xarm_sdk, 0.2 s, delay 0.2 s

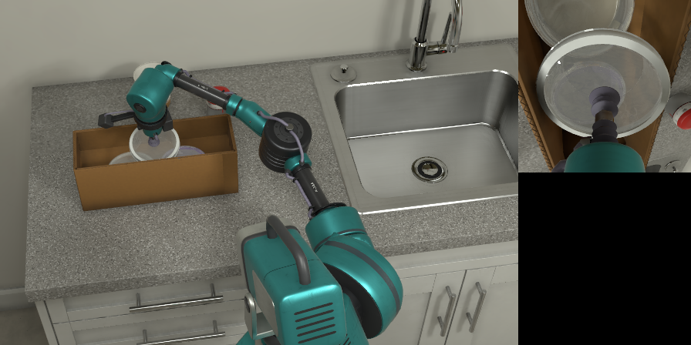R 611 -281 126, 19 -17 -97, 83 -50 25, 0. Camera -336 626 1427, 40 -55 -73, -81 -59 0
arm.set_servo_cartesian([610.6, -281.5, 125.7, 165.3, 2.8, 58.4])
arm.set_gripper_position(0)

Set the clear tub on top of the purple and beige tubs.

arm.set_servo_cartesian([610.9, -281.5, 118.2, 165.1, 3.0, 58.5])
